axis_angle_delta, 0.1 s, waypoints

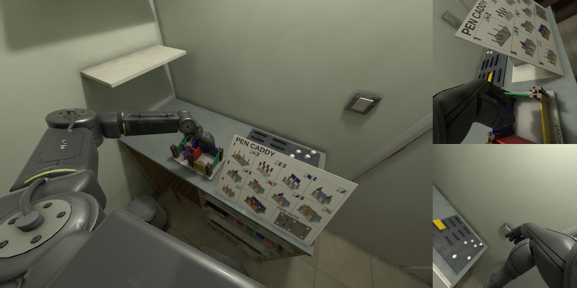R 526 -265 567, 0 0 -100, 100 0 0, 81, tips 13 -10 103, 18 89 104, 3 90 105, -11 90 102, -24 88 86. L 501 244 144, -1 19 -98, -54 82 16, 15, tips 13 -26 105, 20 -53 106, 6 -53 106, -8 -34 55, -18 -33 50. Base. Head 23 49. Camera 126 31 679, 61 26 -75, 39 -92 0

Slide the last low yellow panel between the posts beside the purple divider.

right position: -0.1 0.1 0.0; rotation: 0.53 -0.84 0.11 0.1
left position: 0.7 -0.4 0.4; rotation: 0.27 0.19 -0.94 8.3; gripper: 1.6; thumb: 0.0 0.0 0.0; middle: 0.1 0.0 0.0; ring: 0.0 0.0 0.0; little: 0.0 0.0 0.0
base: 0.0 0.0 0.1
